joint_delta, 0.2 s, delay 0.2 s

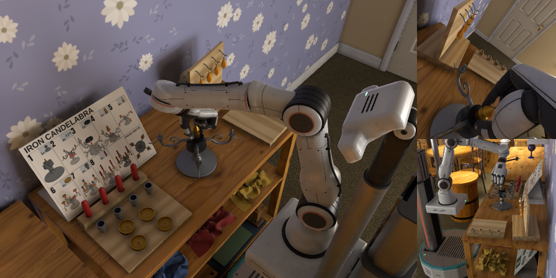R joints -16 11 98 -68 105 84, 556 0 173, -1 -1 -100, -8 -100 1, 14, tips 21 41 177, 22 90 178, 9 63 99, -14 58 88, -30 58 79. Torso joints 381. Base. Camera -103 727 1154, 44 -53 -72, -76 -65 1

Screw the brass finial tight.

R500500500500500500490t481508500i519493500m500500499r500500500l500500499
